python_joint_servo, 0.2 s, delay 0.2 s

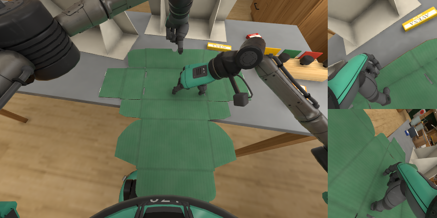R joints 43 44 -34 123 71 -76 -41, 453 -86 16, 22 0 -98, 2 100 0, 57, tips 14 -3 124, 15 95 125, 6 44 74, -10 41 66, -21 39 60. L joints 101 3 -82 60 69 -84 55, 616 -61 69, -35 0 -94, -94 2 35, 34, tips 15 -11 112, 16 -77 112, 6 -44 74, -10 -40 66, -21 -39 60. Torso joints 139. Base. Head 0 47. Camera 187 0 393, 46 0 -89, 0 -100 0
right.servo_j([0.750, 0.772, -0.586, 2.148, 1.234, -1.330, -0.717])
right.gripper.move(0.057)
right.move_thumb(0.014, -0.003, 0.124)
right.move_index(0.015, 0.095, 0.125)
right.move_middle(0.006, 0.044, 0.074)
right.move_ring(-0.010, 0.041, 0.066)
right.move_little(-0.021, 0.039, 0.060)
left.servo_j([1.766, 0.060, -1.429, 1.039, 1.206, -1.474, 0.951])
left.gripper.move(0.034)
left.move_thumb(0.015, -0.011, 0.112)
left.move_index(0.016, -0.077, 0.112)
left.move_middle(0.006, -0.044, 0.074)
left.move_ring(-0.010, -0.040, 0.066)
left.move_little(-0.021, -0.039, 0.060)
torso.move(0.139)
base.move(0.000, 0.000, 0.000)
head.move(0.001, 0.819)

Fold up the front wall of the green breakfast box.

right.servo_j([0.736, 0.768, -0.595, 2.129, 1.222, -1.314, -0.728])
right.gripper.move(0.042)
right.move_thumb(0.020, 0.017, 0.125)
right.move_index(0.015, 0.087, 0.127)
right.move_ring(-0.010, 0.041, 0.065)
right.move_little(-0.021, 0.039, 0.059)
left.servo_j([1.724, 0.093, -1.475, 0.949, 1.229, -1.387, 0.844])
left.gripper.move(0.036)
left.move_index(0.015, -0.081, 0.114)
torso.move(0.137)
head.move(0.003, 0.818)
